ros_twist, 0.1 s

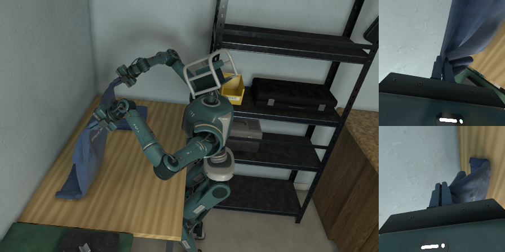R 558 -75 1255, 78 2 -62, -62 1 -78, 3. L 561 316 1239, 79 0 -61, -61 0 -79, 4. Base. Camera 151 1404 2025, -2 -83 -55, -99 -4 9

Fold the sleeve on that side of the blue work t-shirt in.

right_twist: {linear: {x: -0.118, y: -0.003, z: -0.112}, angular: {x: -0.04, y: 0.36, z: -0.10}}
right_gripper: {position: 0.002}
left_twist: {linear: {x: -0.114, y: 0.001, z: -0.117}, angular: {x: -0.06, y: 0.29, z: 0.01}}
left_gripper: {position: 0.001}
cmd_vel: {linear: {x: 0.000, y: 0.000}, angular: {z: 0.00}}
